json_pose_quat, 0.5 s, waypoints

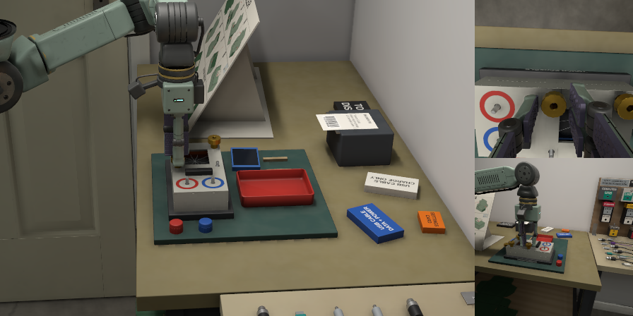R 476 -339 99, 0 0 -100, 37 93 0, 31. Camera -84 -1502 767, 45 76 -47, 87 -50 2
{"arm": {"position": [0.476, -0.339, 0.099], "rotation": [0.002, -0.187, -0.982, -0.002], "gripper": 0.031}}

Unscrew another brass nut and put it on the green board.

{"arm": {"position": [0.476, -0.340, 0.099], "rotation": [0.001, -0.442, -0.897, -0.001], "gripper": 0.000}}
